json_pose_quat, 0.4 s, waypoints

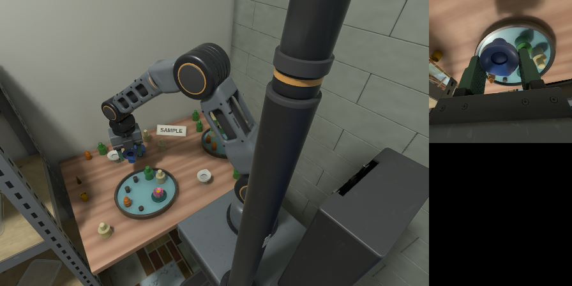R 478 202 127, 1 0 -100, -21 -98 0, 50. Base. Camera -175 357 704, 59 -48 -65, -61 -79 4
{"arm": {"position": [0.478, 0.202, 0.127], "rotation": [0.002, -0.994, 0.105, -0.004], "gripper": 0.050}, "base": [0.000, 0.000, 0.000]}

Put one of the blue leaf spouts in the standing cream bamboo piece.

{"arm": {"position": [0.405, 0.153, 0.134], "rotation": [0.001, -0.932, 0.363, -0.004], "gripper": 0.041}}
